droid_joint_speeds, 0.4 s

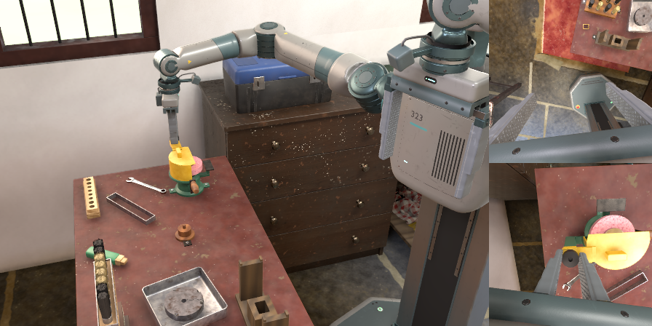R joints 47 95 -52 83 -86 85 21, 402 -763 151, 0 1 -100, 52 85 0, 29. L joints 149 33 -117 92 -42 99 -129, 501 202 546, 0 0 -100, 0 -100 0, 128. Torso joints 658. Base. Camera 1123 571 972, -51 -68 -52, -79 61 -1

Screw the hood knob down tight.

[-0.01, 0.01, -0.01, 0.02, 0.00, -0.03, 0.14, 1.00, 0.00, 0.00, 0.00, 0.00, 0.00, 0.00, 0.00, 0.00, 0.000, 0.000, 0.000, 0.000]
